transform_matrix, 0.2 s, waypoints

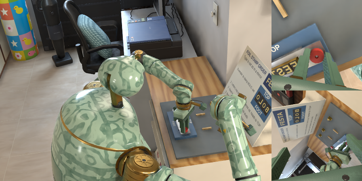R 504 -161 322, 53 53 -66, -68 -21 -71, 110. L 469 149 57, 0 -1 -100, -81 -58 0, 25. Camera -98 -987 1096, 25 80 -54, 93 -36 -10
right matrix: 0.513 -0.676 0.529 0.504 -0.821 -0.208 0.531 -0.161 -0.249 -0.707 -0.662 0.322; gripper: 0.110
left matrix: 0.584 -0.812 0.005 0.469 -0.812 -0.584 -0.006 0.149 0.007 0.000 -1.000 0.057; gripper: 0.025

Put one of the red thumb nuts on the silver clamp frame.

right matrix: 0.513 -0.676 0.529 0.504 -0.821 -0.207 0.532 -0.161 -0.250 -0.707 -0.662 0.322
left matrix: 0.135 -0.991 0.010 0.469 -0.991 -0.135 -0.013 0.147 0.015 -0.008 -1.000 0.057; gripper: 0.001
